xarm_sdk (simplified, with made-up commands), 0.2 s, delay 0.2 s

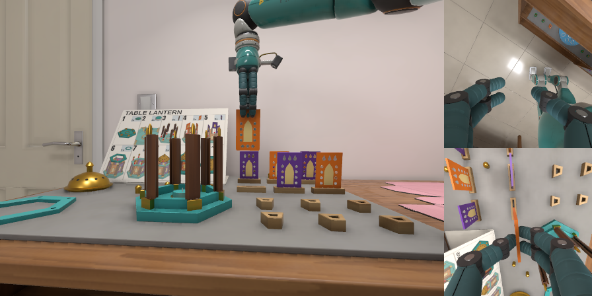R 596 -299 215, 3 -2 -100, -87 50 -4, 0, tips 0 -8 144, 12 6 146, -12 7 146. L 327 323 235, 0 0 -100, 0 -100 0, 35, tips 0 27 145, 12 -25 146, -12 -25 146. Base. Head -25 0. Camera 180 -38 123, 91 -42 0, -42 -91 0
right.set_servo_cartesian([596.1, -298.7, 215.3, -177.9, -0.4, -120.1])
right.set_gripper_position(0)
right.move_thumb(0.0, -8.5, 144.5)
right.move_index(11.5, 6.2, 146.4)
right.move_middle(-11.5, 6.6, 146.0)
left.set_servo_cartesian([326.7, 323.4, 235.2, -180.0, 0.0, 0.0])
left.set_gripper_position(237)
left.move_thumb(0.0, 26.8, 145.3)
left.move_index(11.5, -25.5, 146.3)
left.move_middle(-11.5, -25.5, 146.3)
base.move(0.0, 0.0, 0.0)
head.move(-24.6, 0.0)

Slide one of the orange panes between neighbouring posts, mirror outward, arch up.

right.set_servo_cartesian([564.1, -226.3, 261.9, -179.4, -0.4, -120.1])
right.move_thumb(0.0, 14.7, 130.7)
right.move_index(11.5, -13.7, 136.0)
right.move_middle(-11.5, -12.2, 136.1)
left.set_servo_cartesian([326.8, 323.6, 235.1, -180.0, 0.0, 0.0])
left.set_gripper_position(241)
left.move_thumb(0.0, 27.5, 145.3)
left.move_index(11.5, -26.0, 146.1)
left.move_middle(-11.5, -26.0, 146.1)
